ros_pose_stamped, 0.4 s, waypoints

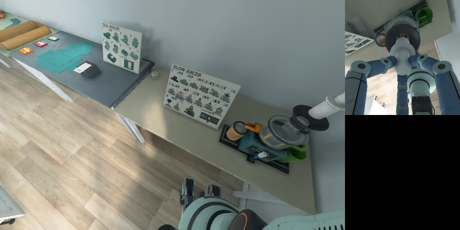R 365 -206 1240, -1 0 -100, -96 -29 1, 21, tips 0 -19 146, 17 9 146, -16 9 146. Base. Camera 43 226 1462, 52 12 -85, 23 -97 0
pose: {position: {x: 0.3650, y: -0.2059, z: 1.2397}, orientation: {x: 0.804, y: -0.594, z: -0.005, w: 0.003}}
gripper: {position: 0.0210}
thumb: {thumb_x: 0.0000, thumb_y: -0.0185, thumb_z: 0.1457}
index: {index_x: 0.0168, index_y: 0.0093, index_z: 0.1461}
middle: {middle_x: -0.0155, middle_y: 0.0087, middle_z: 0.1461}
base: {forward: 0.0000, left: 0.0000, turn_left: 0.000}

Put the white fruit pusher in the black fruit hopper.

pose: {position: {x: 0.3642, y: -0.2046, z: 1.1858}, orientation: {x: 0.804, y: -0.595, z: 0.002, w: 0.002}}
gripper: {position: 0.0066}
thumb: {thumb_x: 0.0000, thumb_y: -0.0079, thumb_z: 0.1408}
index: {index_x: 0.0015, index_y: 0.0007, index_z: 0.1378}
middle: {middle_x: 0.0001, middle_y: 0.0014, middle_z: 0.1373}
